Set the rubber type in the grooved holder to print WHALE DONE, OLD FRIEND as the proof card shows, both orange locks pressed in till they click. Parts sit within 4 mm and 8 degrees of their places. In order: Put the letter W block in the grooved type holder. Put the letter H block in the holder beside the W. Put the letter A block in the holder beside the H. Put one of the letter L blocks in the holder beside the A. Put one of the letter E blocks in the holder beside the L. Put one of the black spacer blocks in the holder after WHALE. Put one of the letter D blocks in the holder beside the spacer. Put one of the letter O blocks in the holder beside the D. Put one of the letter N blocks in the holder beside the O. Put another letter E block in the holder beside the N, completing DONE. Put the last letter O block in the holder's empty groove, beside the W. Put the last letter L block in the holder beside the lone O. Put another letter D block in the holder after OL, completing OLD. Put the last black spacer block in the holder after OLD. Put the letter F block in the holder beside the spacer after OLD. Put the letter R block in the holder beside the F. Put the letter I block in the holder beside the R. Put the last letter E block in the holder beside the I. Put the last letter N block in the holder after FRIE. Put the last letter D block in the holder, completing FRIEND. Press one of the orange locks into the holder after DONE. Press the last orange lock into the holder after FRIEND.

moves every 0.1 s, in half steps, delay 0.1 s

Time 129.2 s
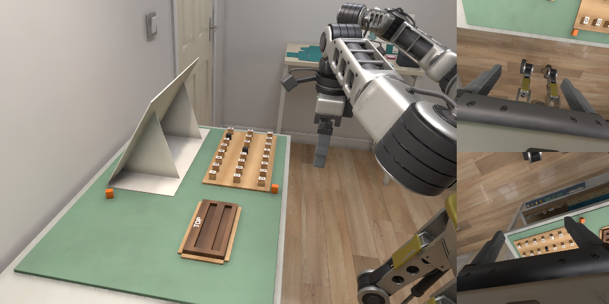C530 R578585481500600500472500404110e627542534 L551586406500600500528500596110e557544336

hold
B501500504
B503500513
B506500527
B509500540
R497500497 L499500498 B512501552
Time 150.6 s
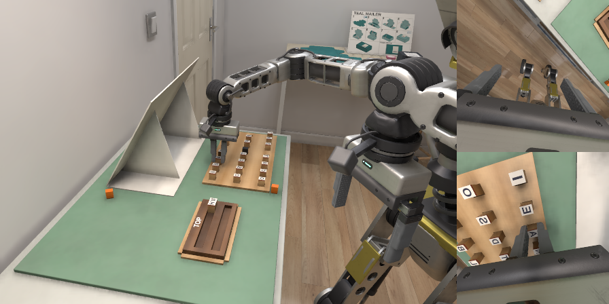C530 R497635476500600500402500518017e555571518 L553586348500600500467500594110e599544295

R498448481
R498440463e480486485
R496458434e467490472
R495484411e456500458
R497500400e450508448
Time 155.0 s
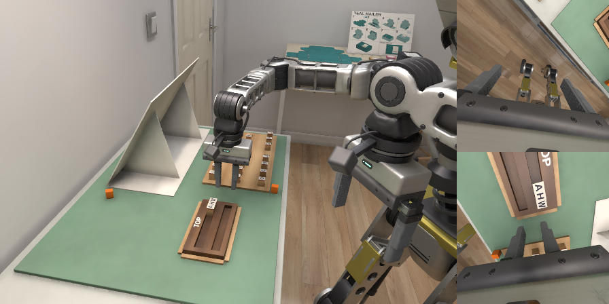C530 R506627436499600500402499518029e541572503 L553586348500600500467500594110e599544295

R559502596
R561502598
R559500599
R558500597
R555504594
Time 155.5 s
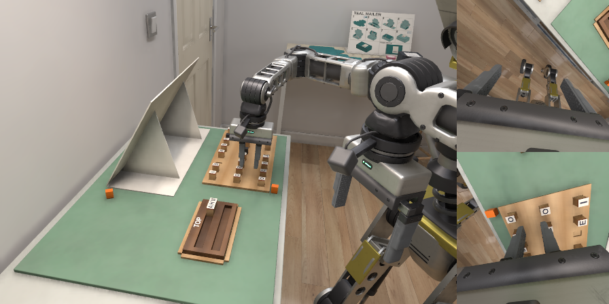C530 R522627461499600500402499518029e564567524 L553586348500600500467500594110e599544295

R553508588
R544512570
R530516547
R514510524
hold
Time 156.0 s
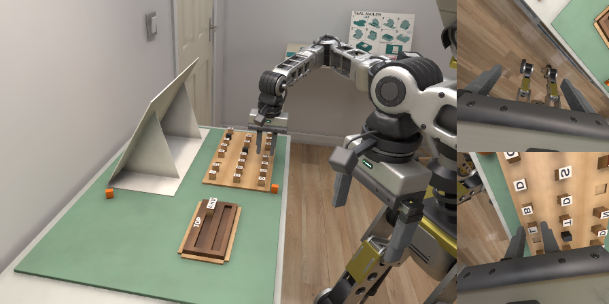C530 R533629480500600500402500518029e582562532 L553586348500600500467500594110e599544295

hold
hold
R500516500
R500530500
R500530500
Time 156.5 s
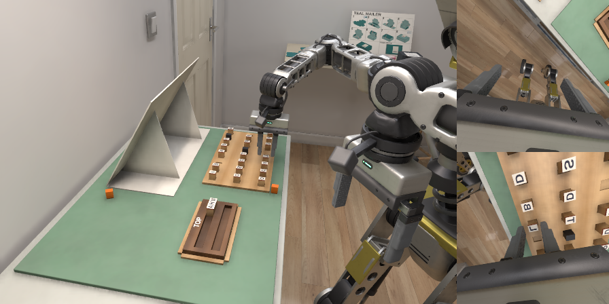C530 R533633480500600500402500518029e581562532 L553586348500600500467500594110e599544295

R500520500
hold
hold
R500500500
R500500500500500500471
hold
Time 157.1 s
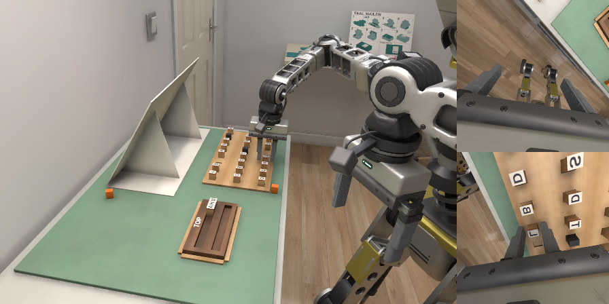C530 R533635480500600500402500518029e581562531 L553586348500600500467500594110e599544295

hold
hold
R500490500
R500472500
R493452488
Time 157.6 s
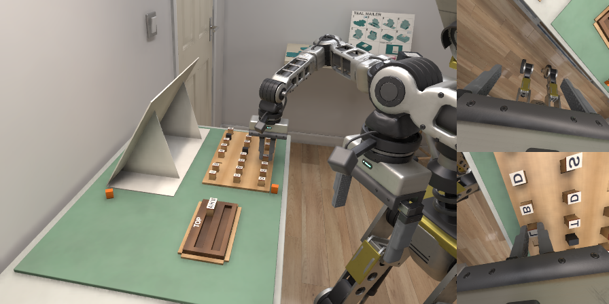C530 R533633480500600500402500518017e581562532 L553586348500600500467500594110e599544295

R482440468
R468452444
R453476422
R447494409e395524449
R446500405e397520436
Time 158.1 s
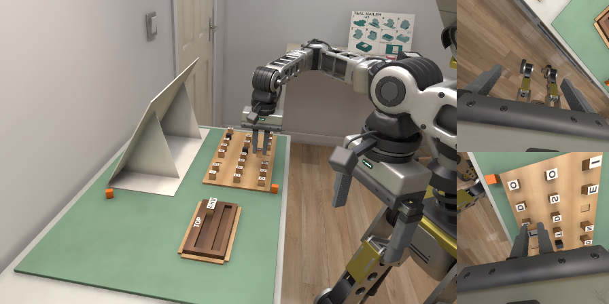C530 R524623464500600500402500518017e564567524 L553585348500600500467500594110e599544295

R445500406e406512432
R446502407e415512427
R445500406e424514422
R448500406e431514414
R448500406e439506411
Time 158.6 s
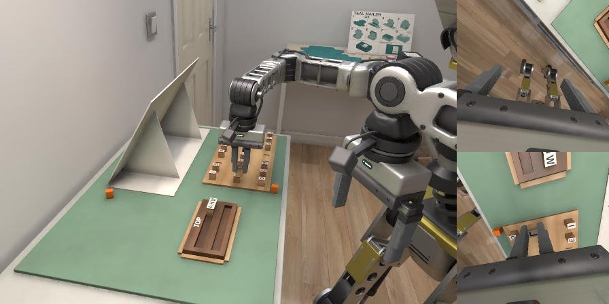C530 R509623439500600500402500518017e541570503 L553585348500600500467500594110e599544295

R446502407
R446504407
R448508411
R456514423
R466518445
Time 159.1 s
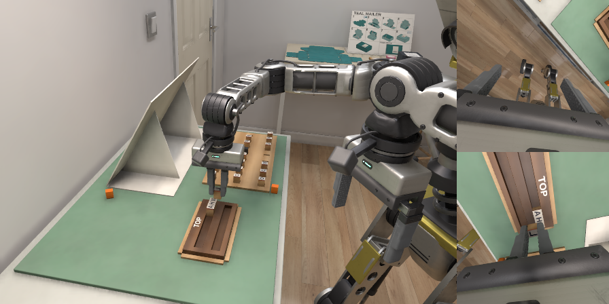C530 R496625415501600501402500518017e530572479 L553586348500600500467500594110e599544295

R481518469
R491510489
hold
hold
hold
R500508500
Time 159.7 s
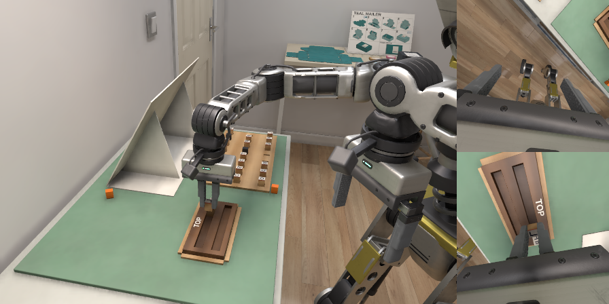C530 R493627411500600500402500518017e529573474 L553586348500600500467500594110e599544295

R500518500
R500522500
R500522500
R501520502
R501518502
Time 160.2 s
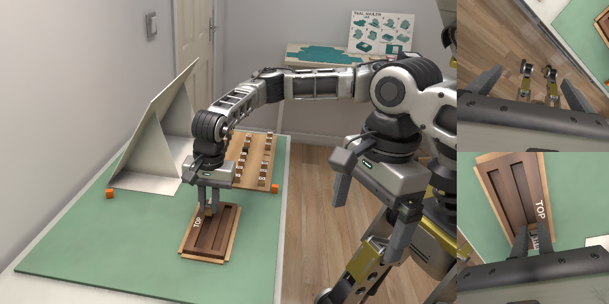C530 R493632411500600500402500518017e529575474 L553586348500600500467500594110e599544294

R500514503
R500512503
hold
hold
hold
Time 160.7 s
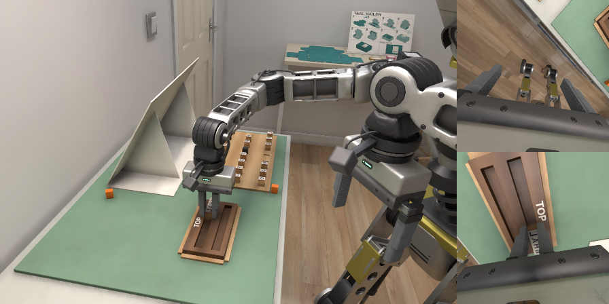C530 R493634412500600500402500518017e529576474 L553586348500600500467500594110e599544294

R500502500500500500512
hold
hold
hold
R500490500
R501474502
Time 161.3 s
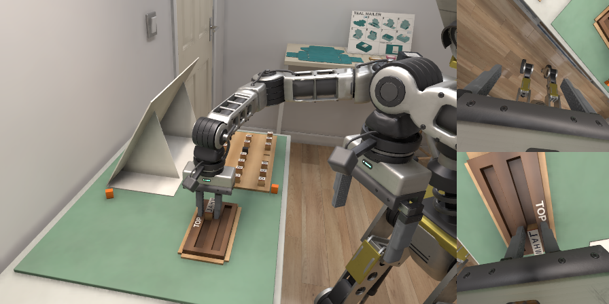C530 R493635412500600500402500518029e529576474 L553586348500600500467500594110e599544294

R501464517
R501464546
R499474575
R502488591
R504498597
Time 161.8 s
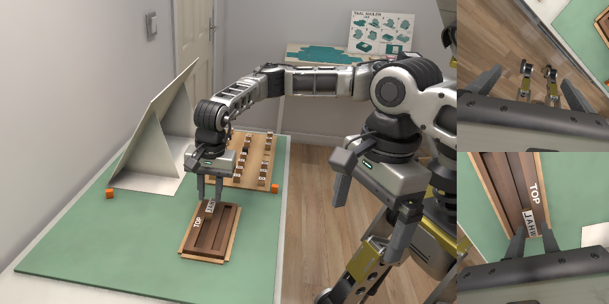C530 R493627423499600500402499518029e532572487 L553586348500600500467500594110e599544294

R503500600
R503500600
R503500600
R504504597
R503508593
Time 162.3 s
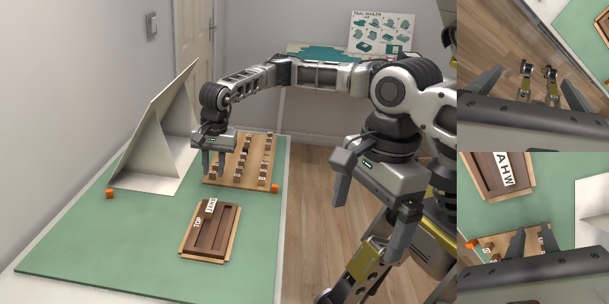C530 R495627450499600500402499518029e543571506 L553586348500600500467500594110e599544294

R501512578
R501514556
R501512533
hold
R500500503
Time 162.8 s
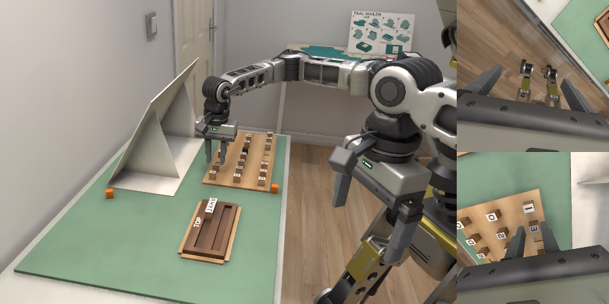C530 R495630465500600500402500518029e550571513 L553586348500600500467500594110e599544294

R500500500
hold
R500508500
R500522500
R500530500
R500526500
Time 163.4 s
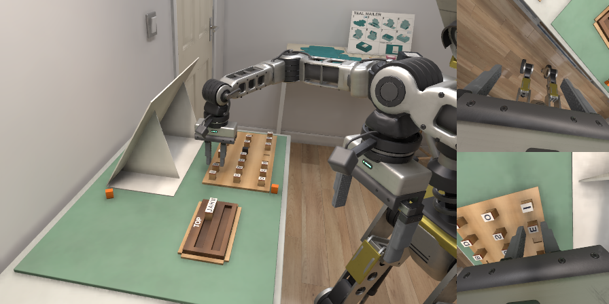C530 R495633465500600500402500518029e549572513 L553586348500600500467500594110e599544294

R500514500
hold
hold
R500500500500500500471
hold
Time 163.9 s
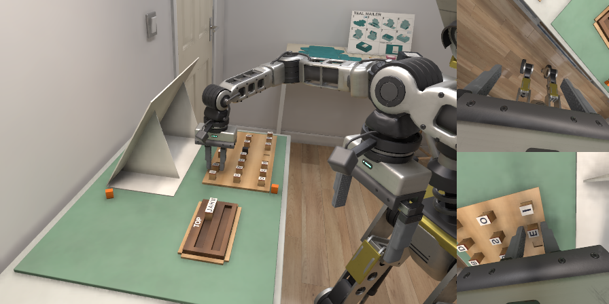C530 R495635465500600500402500518017e549572513 L553586348500600500467500594110e599544294

hold
hold
R500496500
R500480500
R499460496
R499446473
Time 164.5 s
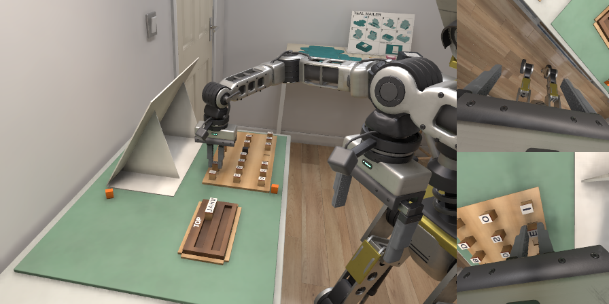C530 R495631465500600500402500518017e549571513 L553586348500600500467500594110e599544294

R499442447
R497462420e458488454
R495486399
R495500391
R496502390
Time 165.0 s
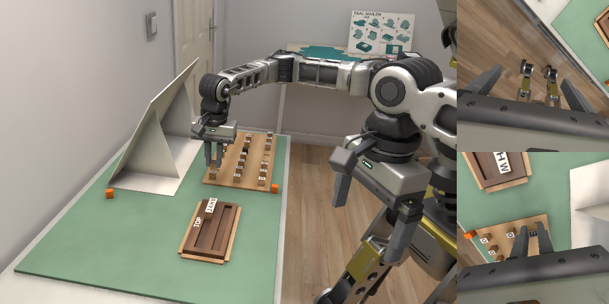C530 R494623444500600500402500518017e539570500 L553586348500600500467500594110e599544295

R496500390
R495500389
R495506391
R497512400
R497516423
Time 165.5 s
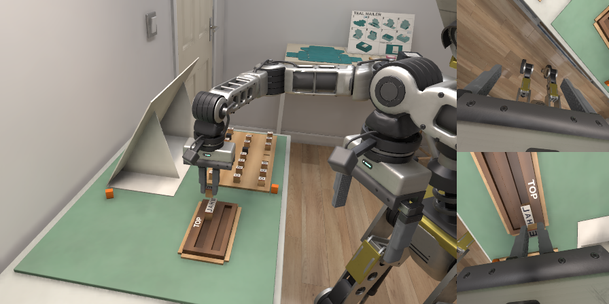C530 R493624415500600500402500518017e529572477 L553586348500600500467500594110e599544295

R499518447
R500512474
hold
hold
hold
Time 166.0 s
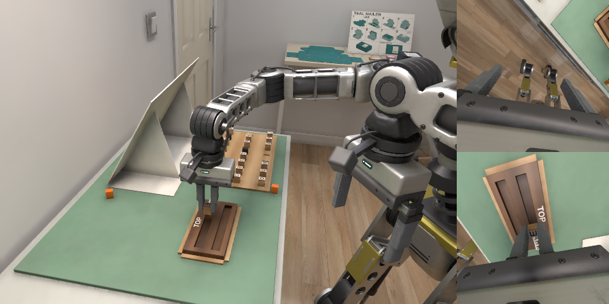C530 R493627408500600500402500518017e528573471 L553586348500600500467500594110e599544295

R500500500
R500506500
R500514500
R500520500
R500522500
R500522500
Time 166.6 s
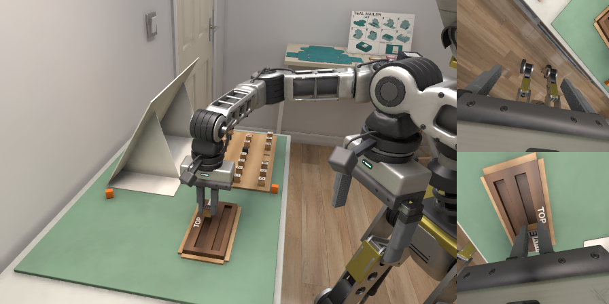C530 R493630408500600500402500518017e528575471 L553586348500600500467500594110e599544294

R498520501
R500516503
R501514504
R503510503
hold
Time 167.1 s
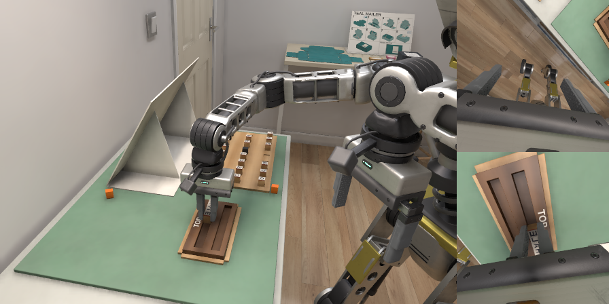C530 R493634408500600500402500518017e529576471 L553586348500600500467500594110e599544294

R500502500
hold
hold
R500502500500500500512
hold
hold
